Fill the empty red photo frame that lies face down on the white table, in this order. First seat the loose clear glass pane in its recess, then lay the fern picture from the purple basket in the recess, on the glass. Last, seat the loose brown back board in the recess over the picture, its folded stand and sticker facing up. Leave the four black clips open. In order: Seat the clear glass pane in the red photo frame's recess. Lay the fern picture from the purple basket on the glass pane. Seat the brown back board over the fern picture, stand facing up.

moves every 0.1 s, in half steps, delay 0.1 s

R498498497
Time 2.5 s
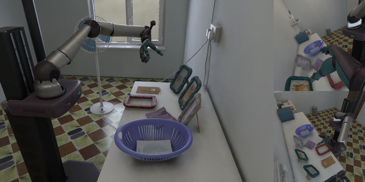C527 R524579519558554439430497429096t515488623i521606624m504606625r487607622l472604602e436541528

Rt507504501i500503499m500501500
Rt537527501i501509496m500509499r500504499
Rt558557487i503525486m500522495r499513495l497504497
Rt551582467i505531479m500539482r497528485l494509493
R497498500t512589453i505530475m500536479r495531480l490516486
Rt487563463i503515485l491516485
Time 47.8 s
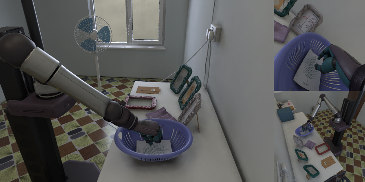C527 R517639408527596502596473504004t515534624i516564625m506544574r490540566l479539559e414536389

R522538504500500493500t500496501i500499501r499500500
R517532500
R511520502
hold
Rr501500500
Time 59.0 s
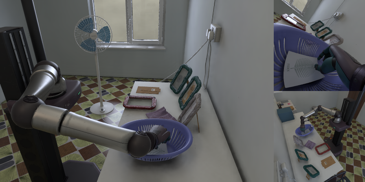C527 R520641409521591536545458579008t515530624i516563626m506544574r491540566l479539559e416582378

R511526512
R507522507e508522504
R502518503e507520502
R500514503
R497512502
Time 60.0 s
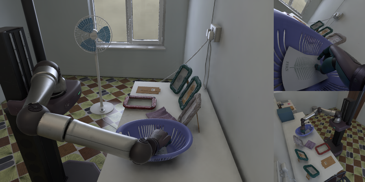C527 R521647412521590538545457578007t515530624i516563626m506544574r491540566l479539559e417587378

R489498515
R491492514
R493482507
R495474504t500500501
R494466499
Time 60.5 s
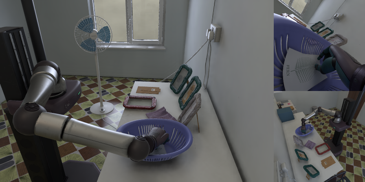C527 R519645414522590538545456578008t515530624i516563626m506544574r491540566l479539559e415585378

R495464496498500501500
R493464493492498503500
R487468485481494509500
R481470477471488514500
R476472470461486518500
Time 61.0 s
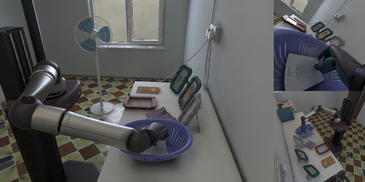C527 R517639412517593531544464582007t515530625i516563626m506544574r491540566l479539559e415577378

R474474467458484521500
R475474469460484519500
R477478472464486519500
R484484482475490513500
hold
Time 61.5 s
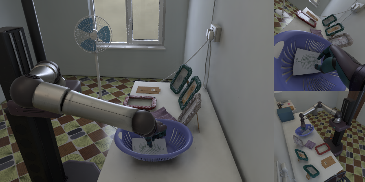C527 R512634405503600507538492592007t515530625i516563626m506544574r491540566l479539559e419560381

hold
R497498500
hold
hold
R496504498505496496500t500490500i499511500
R494512492511490495500t500485500i499515500
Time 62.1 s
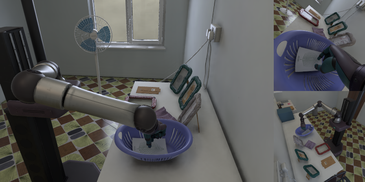C527 R512634404502600505537494593010t515529625i516565626m506544574r491540566l479539559e420559381

R493516488515486494500t500487499
R492518486517484493500
R495518489515486494500
R494518492514488495500
R495516494
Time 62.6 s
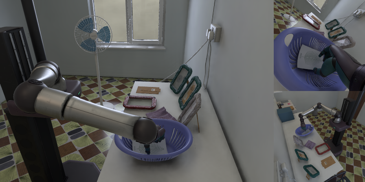C527 R511638402505599516528483595029t515516624i515578626m506544574r491540566l479539559e420568380

R496516498
R497514500
R498514501
R498512501
R500512503
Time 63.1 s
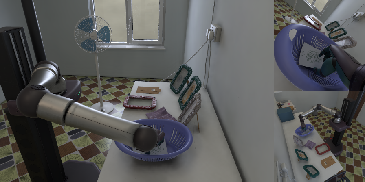C527 R511641401505598518526481595029t515516624i515578626m506544574r491540566l479539559e421571380

hold
hold
R498500501
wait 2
R498502501500498500500
R497506502e502514499
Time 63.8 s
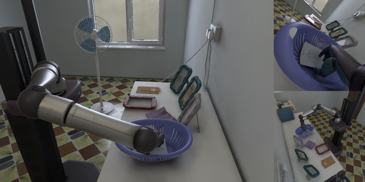C527 R511642401505598518526481595029t515516624i515578626m506544574r491540566l479539559e421572380

R497510502
R495510504
R497510502
R497508502
R498508504
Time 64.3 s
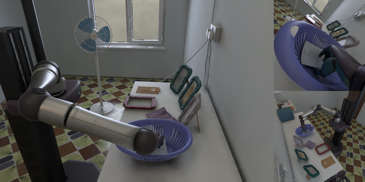C527 R510644401505598518525481595029t515516624i515578626m506544574r491540566l479539559e421574380

R498506504
R498506504
R498504504
R498504504t500499501
R499504506
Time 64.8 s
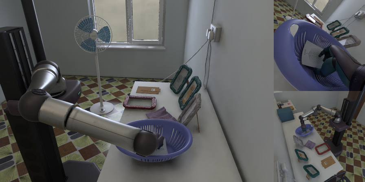C527 R510646402505598518525481595029t515516624i515578626m506544574r491540566l479539559e421575380

hold
hold
hold
hold
Rt500512500i500487500
Rt500513500
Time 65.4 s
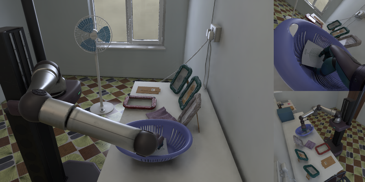C527 R510646402505598518525481595026t515518625i515576626m506544574r491540566l479539559e421575380

Rt500510499i500490499
Rt501510498i502490498r500500499
Rt500503500i500497500r499500500
Rt501506498i501493498m500500499r500500499
Rt501512496i502487496m500500497r500500497l500500498
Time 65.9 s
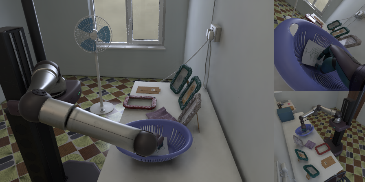C527 R510646402505598518525481595005t515532624i516562625m506544574r490540566l479539559e421575380

Rt500498500i500502500m500500501r500500501l500500501
Ri499506502l500500501
R497500502i498509503m500500502r500500502
hold
R496500501
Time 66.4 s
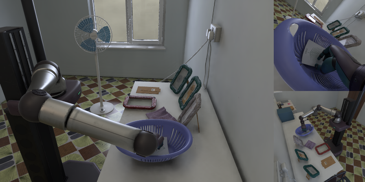C527 R510646402505598518525481595007t515531624i515563625m506544574r490540566l479539560e421575380

R497500500
R496500498
hold
hold
R496500501
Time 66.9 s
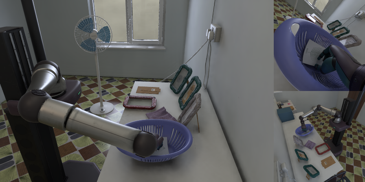C527 R510647402505598518525481595008t515530624i515563626m506544574r490540566l479539560e421575379

hold
R496500501
R497496500502500499500
R498494501503500498500
R498490501506500498500
R498490504506500498500
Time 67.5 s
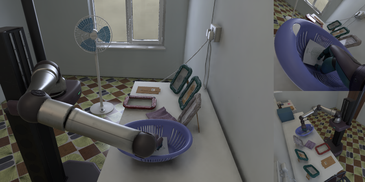C527 R509646402506598519525480595008t515530624i515563626m506544574r490540566l479539560e420576379

R498488504509500499500
R498486504508500497500
R498486504509500499500
R497484502508500497500
R497484502510500497500
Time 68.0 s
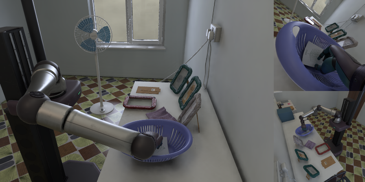C527 R509644402507597525525474593008t515530624i515563626m506544574r490540566l479539560e420577379

R497484500510500497500
R498486501510500497500
R498488501508500497500
R498488501506500498500
R498490501506500498500
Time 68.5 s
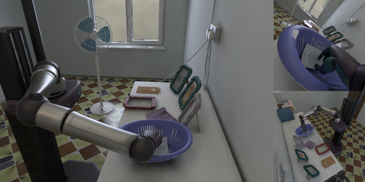C527 R509641402509595531524468591008t515530624i515563626m506544574r490540566l479539560e419578379

hold
hold
R498498501
hold
hold
R503498515498516501500
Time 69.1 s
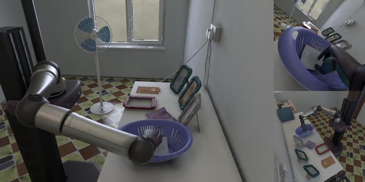C527 R509641402509594533524465591008t515530624i515563626m506544574r490540566l479539560e419579379

R510498530497532502500
R515496541496546501500
R515496544496550501500
R517496544496550501500
R515498544497548502500
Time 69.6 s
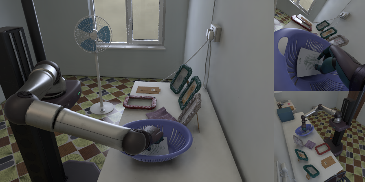C527 R512641409516595527548468582008t515530624i515563626m506544574r490540566l479539560e410574377

R513506538498534501500
R506516528
R503522518499508498500
R501522512
R500520507
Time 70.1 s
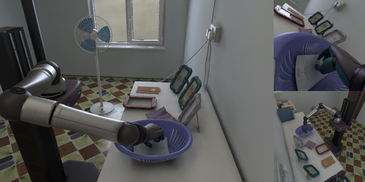C527 R514644414519595524560469574008t515530624i515563626m506544574r490540566l479539560e408572376

R500518503
R500518500
R500514497498500501500
R500510490495500504500
R503504483494500505500
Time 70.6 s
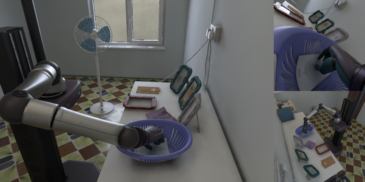C527 R515647413519595523561470574008t515530624i515563626m506544574r490540566l479539560e409574377

R505502476492500506500
R505500476492500506500
R507500475492500506500t499499501e515492504
R505500476492500506500
R507500475492500506500
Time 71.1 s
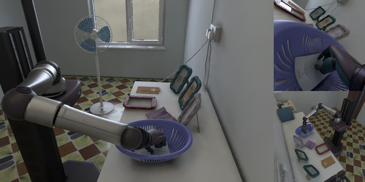C527 R516647408515597518562477575006t515532624i515563626m506544574r490540566l479539560e412571377

R507500475492500506500
R507500475492500506500t499498500
R506500478492500506500t499497500
R504490485494500505500
R501480492495500504500
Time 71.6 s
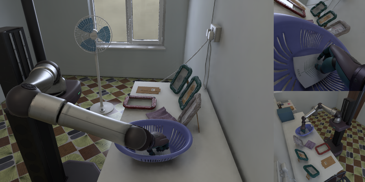C527 R517648403511599513563483576007t515531624i515563626m506544574r490540566l479539560e415569378

R500470500
R499466506
R499464508t500501500
R498462507500498500500
R497464502497484502500
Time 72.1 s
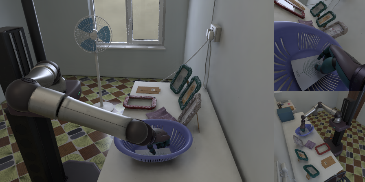C527 R517641403510599512562485577008t515530624i515563626m506544574r490540566l479539560e415564379

R496466501494470502500
R495468496490458503500
R495470496490452503500
R494470495488450504500
R495472496489450505500
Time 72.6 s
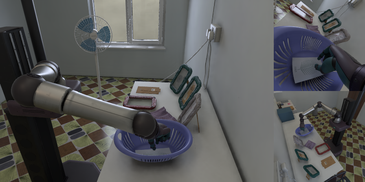C527 R516635402506600508541490591008t515530624i515563626m506544574r490540566l479539560e421562381

R495472496489450505500
R494472495489450505500
R494470495489450505500
R494472495489452505500
R495478496492466503500
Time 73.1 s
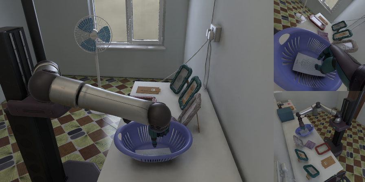C527 R515630401501600501507498600008t515530624i515563626m506544574r490540566l479539560e432560386

hold
hold
hold
hold
R501508492494498499500
R501516482490494500500e510512503
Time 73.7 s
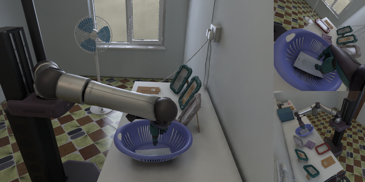C527 R515628400500600499499501600008t515530624i515563626m506544574r490540566l479539560e434560387

R502522472484492499500
R502524469483492500500
R503524470484494499500
R502524476487494499500
R501524484
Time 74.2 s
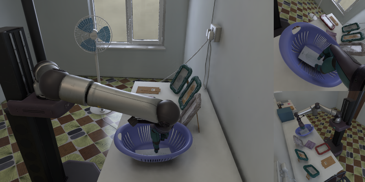C527 R516633394501599490494511599008t515530624i515563626m506544574r490540566l479539560e436561388

R500522490
R499520496
R498518497
R497516500
R497512500
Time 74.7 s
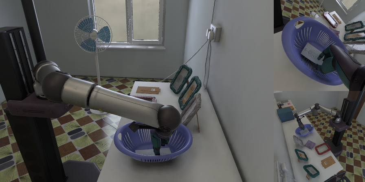C527 R516638392501599488493512599008t515530624i515563626m506544574r490540566l479539560e437563388

R498510501
R498510501
hold
hold
hold
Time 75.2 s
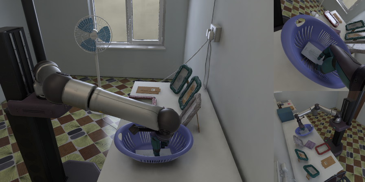C527 R516640392501599488493512599007t515531624i515563626m506544574r490540566l479539560e438564388

hold
R499492506
R500484510500502500500t501499500
R503478515503506500500
R509478516509512499500
R519484519516522498500
R525490521522532496500t499500500
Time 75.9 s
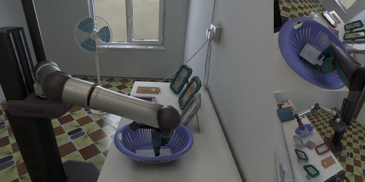C527 R517637394500600490497510599008t516530624i515563626m506544574r490540566l479539560e437563388

R530496525526538496500
R530498525529540496500
R530498525531540495500
R530500525529538496500
R529508526522528496500
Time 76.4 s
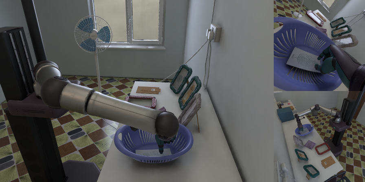C527 R523636399503600509523491597008t515530624i515563626m506544574r490540566l479539560e435569386

R526518526513518498500
R524526527
R523530525
R519530523
R516528518
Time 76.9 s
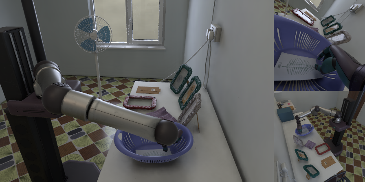C527 R529640405505599516533483593008t515530624i515563626m506544574r490540566l479539560e438574387

R508524511
R505520506e505520504
R501516504
R500516503
R497514502
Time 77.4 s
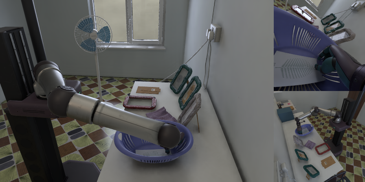C527 R531645406505599516532483593008t515530624i515563626m506544574r490540566l479539560e439577388

R495514504
R488510507
R481506511
R473502514
R472502516t501500500
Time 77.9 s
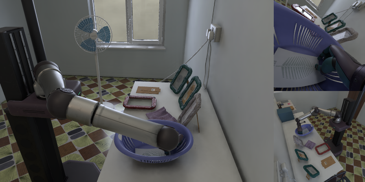C527 R529648407505599516532483593007t514531624i515563626m506544574r490540566l479539560e437577386

R472502516
R472502516t502499501
R471500514
R469500512502498499500t502498501
R469500508503494498500
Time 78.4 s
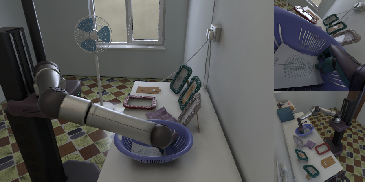C527 R524648410505599516532483593006t514532624i515563626m506544574r490540566l479539560e432575384

R469500505506492498500t502497501
R468500504506490498500
R468500504506490498500
R468500504506490498500t501497500
R468500504506490498500t501497500
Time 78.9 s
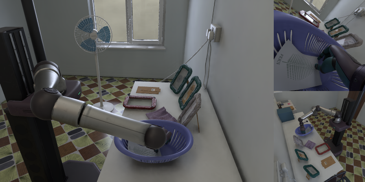C527 R518647411506598519527480594007t515531625i515563626m506544574r490540566l479539560e428575382

R468500501506490501500t501497500
R470498502504490499500
R478492504
R490484503
R498478501
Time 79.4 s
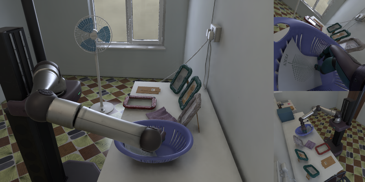C527 R513647411505597523521477595009t516529624i515563626m506544574r490540566l479539560e425575381

R501474502t499501500
R504474502
R504474502t499502500e503496500
R502474499500498500500
R498474494498496501500
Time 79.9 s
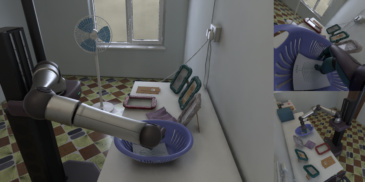C527 R513642412505597523521477595008t515530624i515563626m506544574r490540566l479539560e425573381

R489468485496492501500
R485462479491486501500
R479456471488482501500
R476452468486480501500
R474452464486478501500
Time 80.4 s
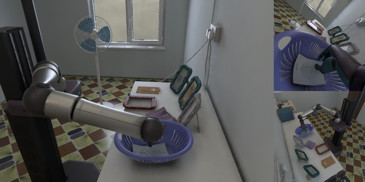C527 R511636407503598519513481597007t515531624i515563626m506544574r490540566l479539560e425568382

R474452464484480502500
R476456468487480502500
R480462473490484503500
R485474483491488501500
R491486491496494501500
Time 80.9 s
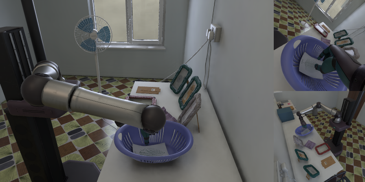C527 R507627400500600510500490600007t515531624i515563626m506544574r490540566l479539560e425561383

hold
hold
hold
R507500507486500501500t500494500i500506500
R515502511470498500500t500482500i500518500
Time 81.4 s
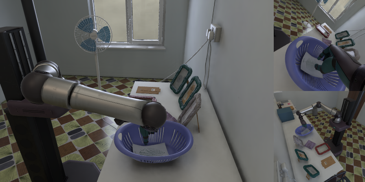C527 R506626399500600507499493600009t515530625i515564626m506544574r490540566l479539560e425560383

R523502515457498499500t500472500i499528500
R525502514454496499500i500523500
R525502514453496497500e524450530
R525502514453496497500e528452532
R525504517453498497500e530454535
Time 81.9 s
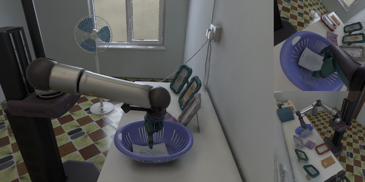C527 R511627401501597477497523597050t515502625i515592626m506544574r490540566l479539560e430550389

R523506518453498497500t500499500
R521512519454498499500
R521514522456498497500
R520520525459498498500
R517524527463498497500
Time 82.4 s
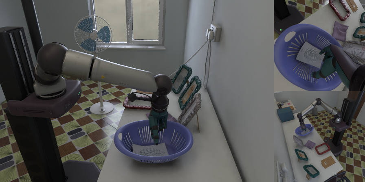C527 R516629403502586448496552585051t515501625i515592626m506544574r490540566l479539560e438542397

R516528528463500497500
R513530528466500498500
R509526523472500498500
R506522515480500497500
R501520509489500498500
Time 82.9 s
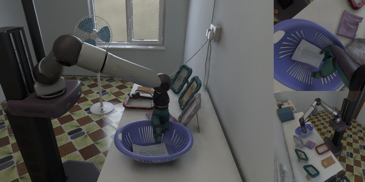C527 R519634407503572431496569572051t515501625i515592626m506544574r490540566l479539560e446538405

R501518504
R498516501e508514497
R498514501
R498510501
hold
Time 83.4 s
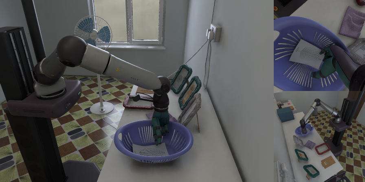C527 R519638408503571429497571571051t515501625i515592626m506544574r490540566l479539560e447540406

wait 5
R499498498
hold
hold
hold
hold
